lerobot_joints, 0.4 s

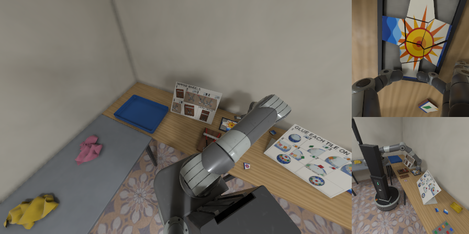R joints 80 68 15 70 -35 52 -29, 270 -634 19, -1 0 -100, 72 -69 -1, 30, tips 0 -29 159, 30 114 166, 0 24 161, -30 114 166. Torso joints 860. Base. Head -25 53. Camera 8 125 922, 55 -26 -79, -42 -91 0
{"j1.pos": 80.3, "j2.pos": 68.5, "j3.pos": 15.0, "j4.pos": 69.9, "j5.pos": -34.6, "j6.pos": 51.6, "j7.pos": -29.1, "grip.pos": 20, "thumb_x.pos": 0.0, "thumb_y.pos": -28.8, "thumb_z.pos": 158.6, "index_x.pos": 30.3, "index_y.pos": 113.8, "index_z.pos": 166.1, "middle_x.pos": 0.0, "middle_y.pos": 24.2, "middle_z.pos": 160.6, "ring_x.pos": -30.3, "ring_y.pos": 113.7, "ring_z.pos": 166.2, "t1.pos": 860.1, "forward.pos": 0.0, "left.pos": 0.0, "turn_left.pos": 0.0, "pan.pos": -25.0, "tilt.pos": 52.5}

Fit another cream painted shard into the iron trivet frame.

{"j1.pos": 80.3, "j2.pos": 68.4, "j3.pos": 15.0, "j4.pos": 70.0, "j5.pos": -34.6, "j6.pos": 51.6, "j7.pos": -29.1, "grip.pos": 27, "thumb_x.pos": 0.0, "thumb_y.pos": -33.4, "thumb_z.pos": 158.5, "index_x.pos": 30.3, "index_y.pos": 119.5, "index_z.pos": 161.8, "middle_x.pos": 0.0, "middle_y.pos": 30.8, "middle_z.pos": 160.5, "ring_x.pos": -30.3, "ring_y.pos": 119.3, "ring_z.pos": 162.0, "t1.pos": 860.1, "forward.pos": 0.0, "left.pos": 0.0, "turn_left.pos": 0.0, "pan.pos": -24.9, "tilt.pos": 52.5}
